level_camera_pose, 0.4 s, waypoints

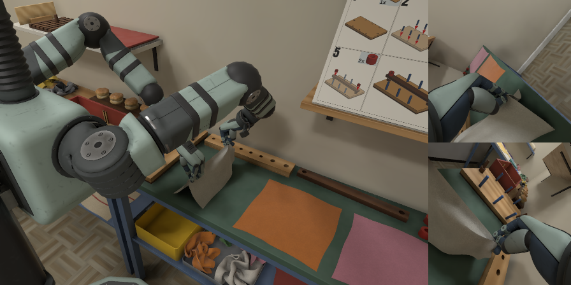R 58 598 826, 0 100 1, -83 -1 55, 0, tips 13 48 97, 20 40 105, 3 24 96, -8 36 47. L -58 597 655, -1 100 0, -84 0 55, 0, tips 14 -38 101, 19 -46 107, 5 -44 104, -11 -39 103. Base. Camera 694, 1 58 81, 100 -2 0
R514650457500600501417499555000t500500500i500500500m500500500r500500500 L486649414499600500416500555000t500500500i500500500m500500500r500500500 B500500500

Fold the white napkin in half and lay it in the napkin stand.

R514639457500600501417499555000t504515490i494484491m499498499 L486638415499600499417500555000t505473483i496527486m499509495r500501500
